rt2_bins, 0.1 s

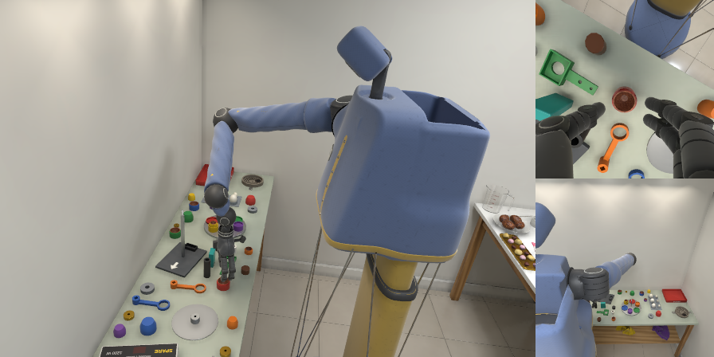R 511 -87 871, 0 0 -100, -33 94 0, 64, tips 0 -44 177, 15 42 178, -15 43 179. Base. Camera 407 1218 1979, -3 -89 -46, -100 -1 8

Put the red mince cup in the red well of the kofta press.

0 129 128 117 128 128 128 148 128 128 128 128 128 128 128 128 128 128 128 128
